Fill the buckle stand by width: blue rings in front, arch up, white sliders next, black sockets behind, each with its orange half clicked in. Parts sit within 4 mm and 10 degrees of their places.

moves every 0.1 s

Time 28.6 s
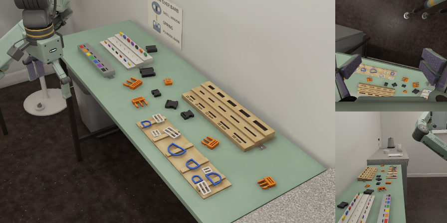C538 R423643462500600500427500568120e408624540

R500500500500500500460
R493503499497502504460
R483507497493506511460
R472509498488510518460
R464507499485512522460
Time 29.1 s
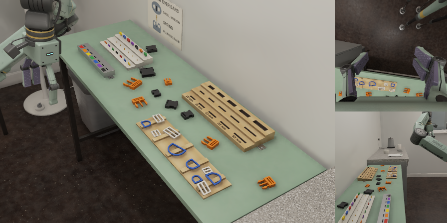C538 R415645461483598489434497575093e411630543

R460502503484513525460
R458497508483515526460
R459493515483516526466
R460490521484516526500
R463487528484517526500
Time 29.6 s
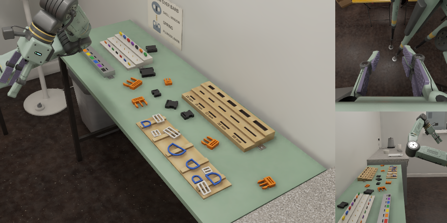C538 R396643466444579474454496589052e418652551

R467486535484518526500
R473487542485519525500
R477489547486520524500e501552509
R482493553487522524500e498554508
R488497557488524522500e496553504
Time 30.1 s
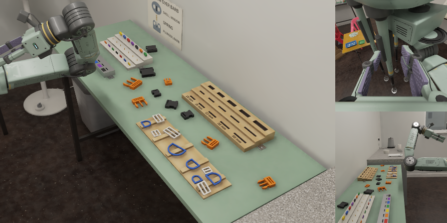C538 R382638490408537486489510599045e419678557

R496503559489526520500e495551500
R504508557490528517500
R509512549492527513500
R513510537493523508500e504548457
R514509528494520505500e506558423
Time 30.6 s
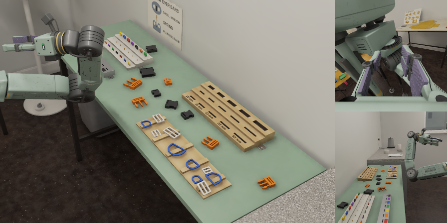C538 R384641515404516522526527593045e418703551

R516511523495518504500e501555410
R519512520494518503500e495540407
R521512517493517502500e490526411
R523512514492518501500e488514419
R525512513491518501500e486504429
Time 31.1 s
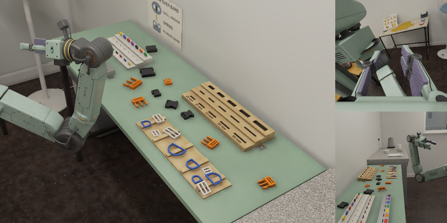C538 R394647524413517547550539578045e416721508

R531514513488519501500e484494428
R537517512485521501500e481486427
R544522510481523501500e480477429
R548525507478523502500e481470438
R552530504475523502500e483464446
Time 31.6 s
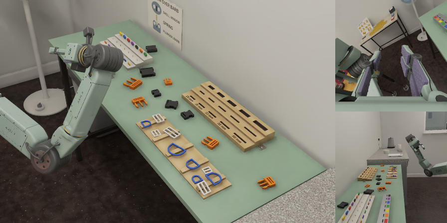C538 R415657530433533567569560541045e408713474

R551533502474522503500e486463458
R550536500473522503500e489463467
R548537498472520503500e491458472
R547539496472519503500e491452474
R546540494472519503500e492444478
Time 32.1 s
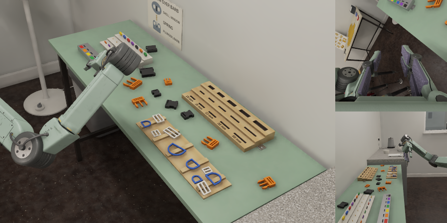C538 R436674530451558565571570491045e403693458

R545542493471518502500e495439486
R544542493470517501500e500436497
R543543493469517499500e504436507
R542541492469516498500e509447517
R541539493469515496500e516462526
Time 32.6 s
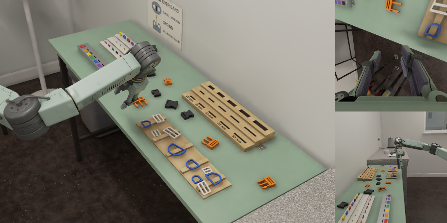C538 R460697527466587536558550435045e404664458

R542536495469514494500
R539531498470512492500
R536526500473510491500
R530519503478508490500
R524513503482505491500
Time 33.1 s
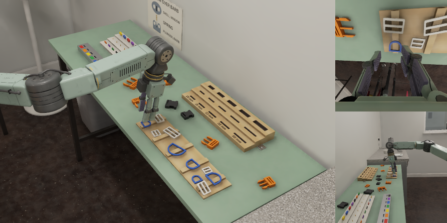C538 R476710527479598502548512413045e414655475

R515506502489503494500
hold
hold
R500499500499500499500
hold
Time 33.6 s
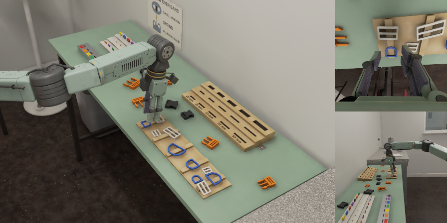C538 R480712527485598492546500411045e416654480

hold
R500506500
R501513500
R501517500
R500515500
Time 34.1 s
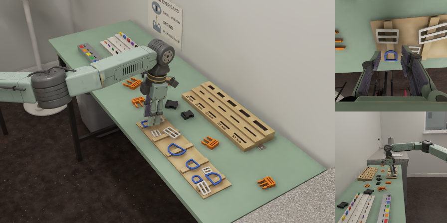C538 R481717527485598492546500411045e416655480

R500511500
R500507500
hold
R500501500
R500500500500501500480
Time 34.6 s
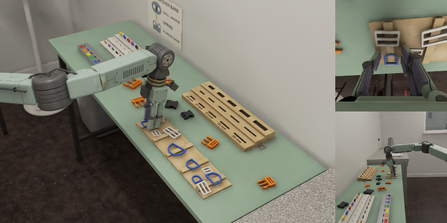C538 R480719527485598492546500411045e417657479

hold
R500500500
hold
hold
hold
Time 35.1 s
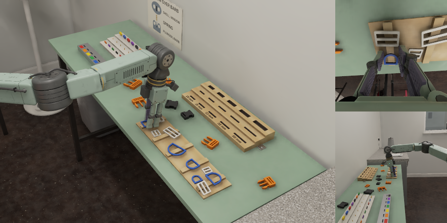C538 R480719527485598492546500411032e417657479

hold
R500500500500500500492
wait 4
R500493500501499499500
R501486501502499496500
R505483502505499491500
R509486504508500485500
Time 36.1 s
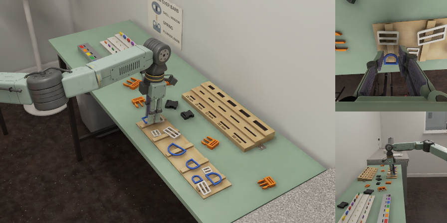C538 R482714528493600496547500412032e415655477

R516489508510499481500
R522490511512499478500
R526491514513499477500
R529493515513499477500
R531495517513499477500
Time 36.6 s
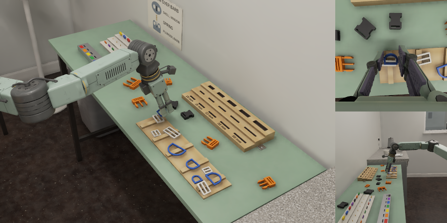C538 R494710534531594517548500412032e408656465

R532496517513498477500
R533498518513498477500
R533498517513499477500
R534500518514499476500
R532500516514499477500
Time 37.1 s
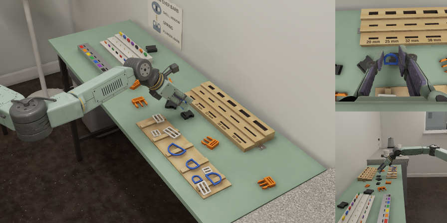C538 R511708543563568537551500414032e406667460

R530502516514499477500
R527502515513499477500
R523504513513499479500
R519505510512499481500
R514506507510499484500
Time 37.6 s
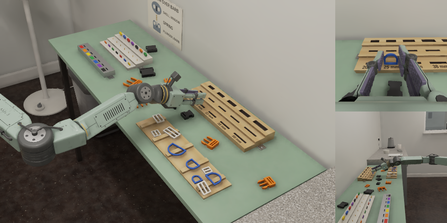C538 R522709550580533550553501415032e405689460

R509507505508499486500
R505505502506500490500
R503505501505500493500
R501503501502500496500
hold
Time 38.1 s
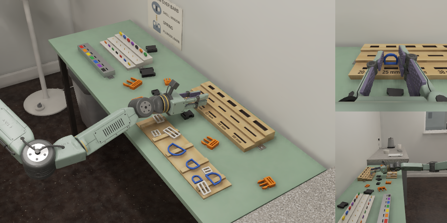C538 R524711551583517553554500416032e402707463

hold
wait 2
R500502499
R500504499
R500505499
R501505500499500500500
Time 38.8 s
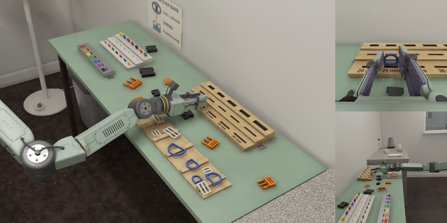C538 R524713551583518553553500416032e402708463

R501505500
R500504500
R500504500
R500503500
R500503500
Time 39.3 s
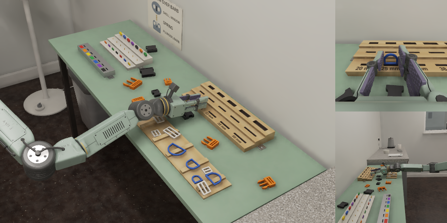C538 R525715551583518553553499416032e402709464

R500503500
R500503500
R500502500
hold
hold
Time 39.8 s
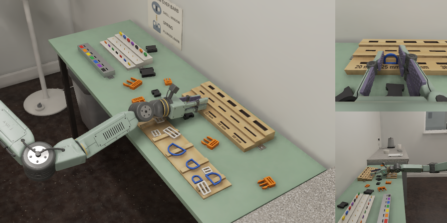C538 R524716551583518552553499415032e402710464

R500500500500500500510
hold
hold
hold
hold
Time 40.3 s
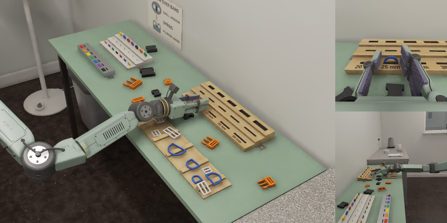C538 R524716551583518552553499415042e402710464

hold
hold
hold
hold
hold
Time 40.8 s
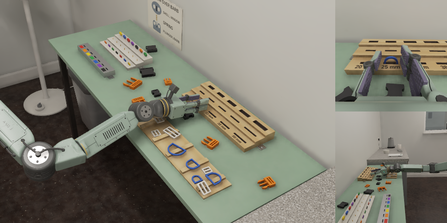C538 R524716551583518552553499415042e402710464

hold
hold
hold
R493496496
R488491492499499502500
R487489490495497508500e499459479
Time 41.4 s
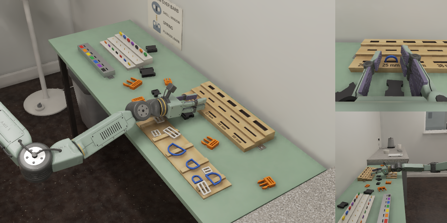C538 R521714549582520553554500416042e400709461

R490490491491494514516e508430481
R492492489488493517500e508423487
R493492486487493518500e506433495
R491492484486492519500
R490492483485491519500
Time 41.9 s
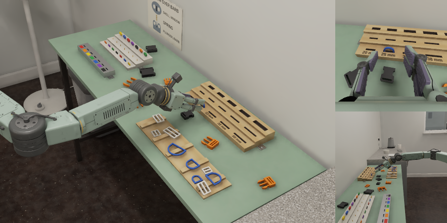C538 R517710542565554553564499423058e403677456

R489492481483490520500
R489493481482490520500
R489493480482490519500
R490494479481490518500
R490495479480491518500
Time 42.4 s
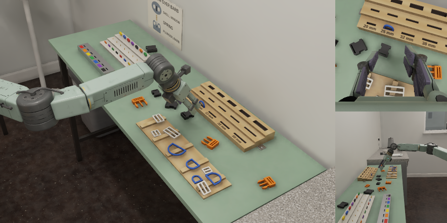C538 R512706531533586539577499436058e410663465

R491497479479491517500
R491498479479491516500
R492498479478491516500
R493500482479492514500
R494502485479492512500
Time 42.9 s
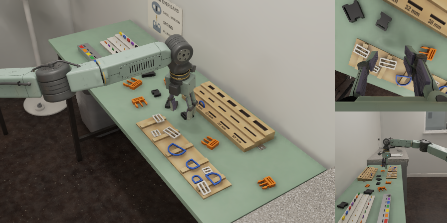C538 R508704521505599509586500449058e419654485

R495505488481493510500
R496505491484494509500
R498505494487496506500
R499505496490497505500
R499503498494498503500
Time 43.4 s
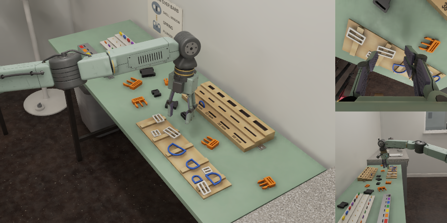C538 R506706518493599487590500456058e424654501

R500502500497499501500
hold
hold
hold
B503501496
B511505487
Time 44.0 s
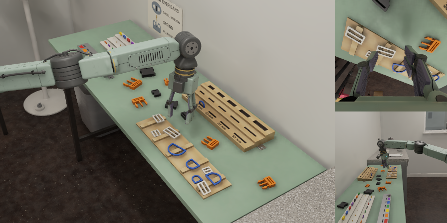C538 R506706517493599484590500457058e424655502

B522510474
B534516461
B544520449
B553523439
B559524431
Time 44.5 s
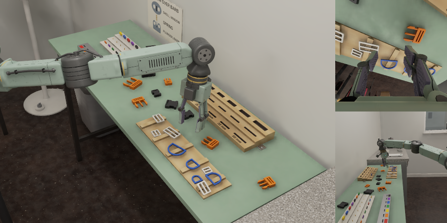C538 R517706505491599486583500444058e433655502

B563526427
B565527425
B564526427
B562525428
B555522436
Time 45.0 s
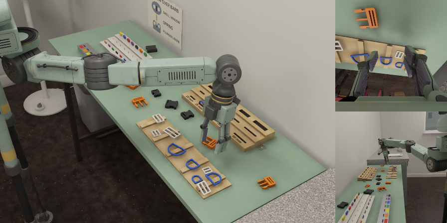C538 R531707480487598489566500425058e450655499

B547520445
B538517455
B528513466
B517508480
hold
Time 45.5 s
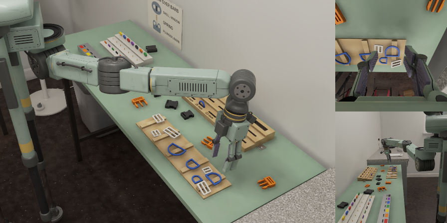C538 R536707464485599491554500416058e458655495

hold
hold
hold
hold
hold
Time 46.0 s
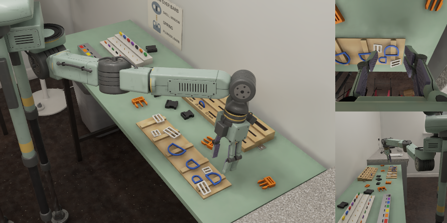C538 R536707464486599491554500416058e458655495

hold
R498509499
R497517498
R496522496
R497520497
R498512498
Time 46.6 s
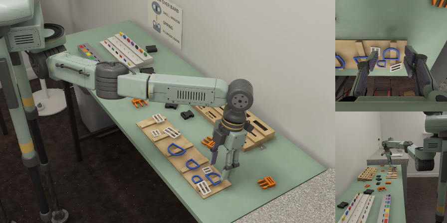C538 R535714463485598491554500416058e456657492

R500504499
hold
hold
R500506500
R499510500
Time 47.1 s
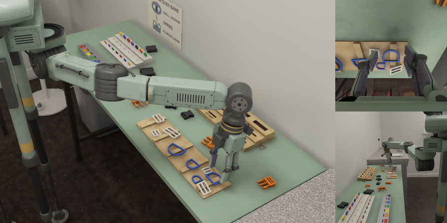C538 R535717463486599491554500416058e456658491

R499511500
R500506500
R500503500
hold
R500500499500501500480
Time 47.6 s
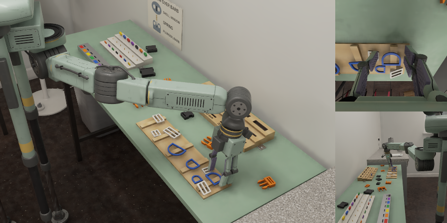C538 R535719463486599491554500416058e456659490

hold
R500500500500500500500
hold
hold
hold
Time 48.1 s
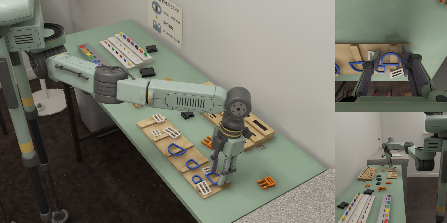C538 R535719463486599491553500415045e456659490

hold
R500500500500500500493
R500500500500500500504
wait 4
R500493500501500499500
R501486501502500497500
R502483506505500491500
R502487512509500486500
R502489520512500482500
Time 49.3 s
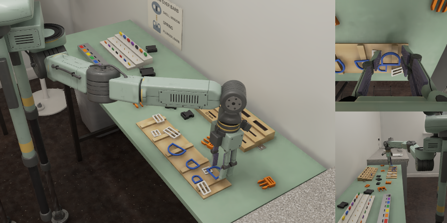C538 R535714465496600497553499415045e449656485

R504489528514500479500
R506491535514500478500
R506493538515500478500
R506495543515500478500
R506495544515500478500
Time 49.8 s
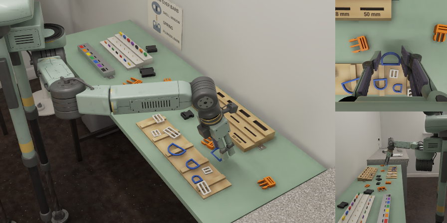C538 R538709482532593520553499415045e428660472

R506496546515500478500
R506497545515500478500
R506499545515500477500
R505500544515500477500
R505501542514500478500
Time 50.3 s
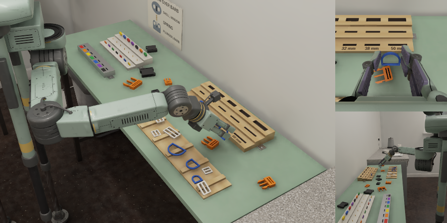C538 R541708505564566540553500415045e413677466

R505501538514500479500
R504503533513499479500
R503504525512500481500
R502504518510500485500
R502504511508500488500
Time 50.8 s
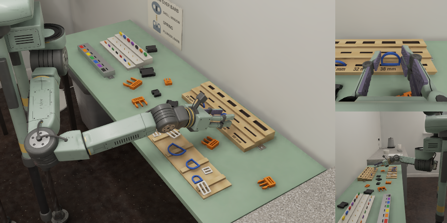C538 R542709520580532550553500415045e406702468

R501504507506500490500
R501504503504500492500
R500502501502500496500
hold
hold
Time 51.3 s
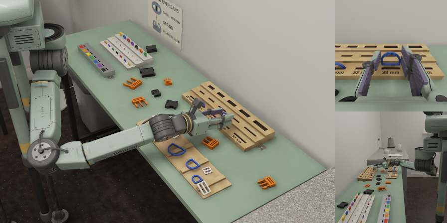C538 R543711522583519552553500415045e404714473

R500501500
R500502500
R500504500
R500504500
R500505500
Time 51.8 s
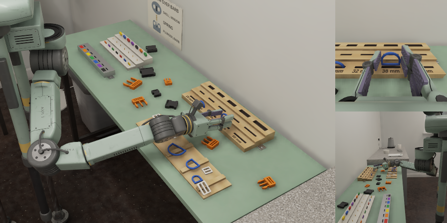C538 R543712522583519552553500415045e404714473

R500504500
R500504500
R500504500
R500504500
R500503500
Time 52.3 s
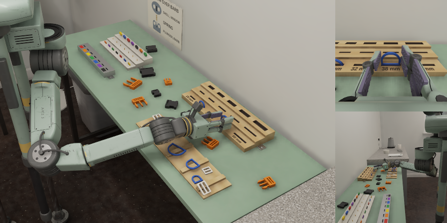C538 R543714522583519552553500415045e404716474

R500503500
R500503500
R500503500
R500503500
R500503500
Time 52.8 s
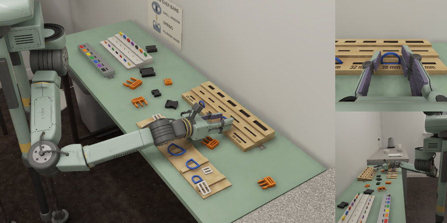C538 R543716522583519552553500415045e404717474

hold
hold
hold
R500500500500499500510
hold
hold
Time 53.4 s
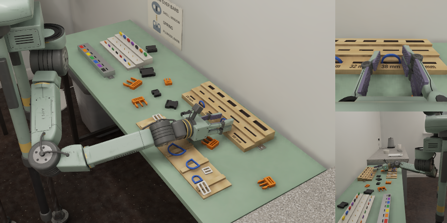C538 R543716522583519553554500416051e404717474

hold
hold
hold
hold
hold
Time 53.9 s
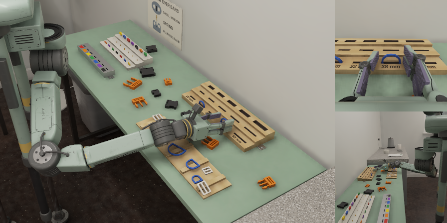C538 R543716522583519553554500416055e404717474

R494496496
R488491492499500502500
R487490491495500508500
R489492492491500514515
R488493491488500519500
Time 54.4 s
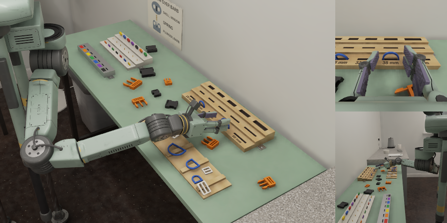C538 R538713518580531551554500416055e401706469

R485494490487502521500
R485495489489508520500
R487497488491516518500
R488498489493520516500
R488498489494521516500
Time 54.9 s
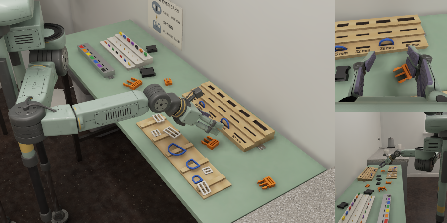C538 R531710513572563529537500407070e402670464

R488498489496522516500
R488498490497522515500
R488498490498522515500
R488499490499522515500
R488499490501522514500e517481509
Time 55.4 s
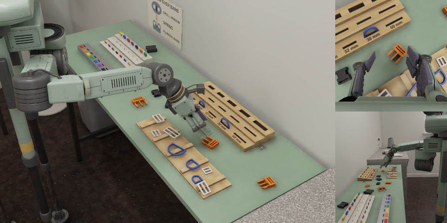C538 R525709507557582500499500400070e409649469

R488499490502523514500e519494506
R488499490503523514500e518496505
R488500491503523514500e519493507
R488500491504523513500e517502504
R488500492505523512500e515507502
